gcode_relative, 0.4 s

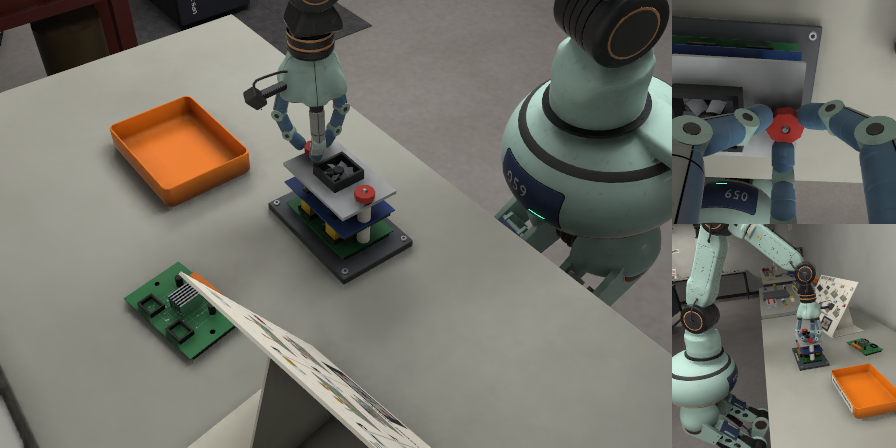R 407 -71 119, 0 0 -100, -32 -95 0, 23, tips 0 -18 146, 17 10 146, -18 9 146. Base. Camera 751 629 732, -34 -63 -70, -88 48 0

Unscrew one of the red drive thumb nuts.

G91 G1 X-0.5 Y0.2 Z0.1 A-0.4 B0.3 C46.9 S8.1
M100 (middle) 1.1 -0.1 -0.1
